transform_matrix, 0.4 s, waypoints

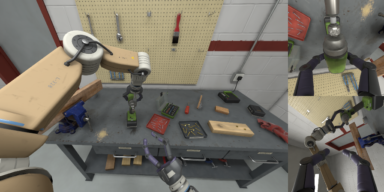R 320 128 269, 47 83 30, -36 49 -79, 34, tips 0 -25 146, 0 25 147. L 541 355 245, 25 37 -90, -57 80 17, 51, tips 0 34 146, 0 -34 147. Camera 100 43 628, 74 38 -55, 45 -89 0
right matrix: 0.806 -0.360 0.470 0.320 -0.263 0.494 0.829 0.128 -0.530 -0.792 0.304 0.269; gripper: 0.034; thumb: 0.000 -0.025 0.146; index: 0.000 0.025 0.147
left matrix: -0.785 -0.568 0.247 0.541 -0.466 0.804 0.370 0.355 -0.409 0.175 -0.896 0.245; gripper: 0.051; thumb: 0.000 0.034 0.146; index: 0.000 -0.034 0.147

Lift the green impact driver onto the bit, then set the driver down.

right matrix: 0.807 -0.360 0.469 0.320 -0.260 0.495 0.829 0.128 -0.530 -0.791 0.306 0.270; index: 0.000 0.026 0.147
left matrix: -0.784 -0.568 0.251 0.549 -0.463 0.804 0.374 0.379 -0.414 0.178 -0.893 0.220; gripper: 0.036; thumb: 0.000 0.005 0.136; index: 0.000 0.012 0.127
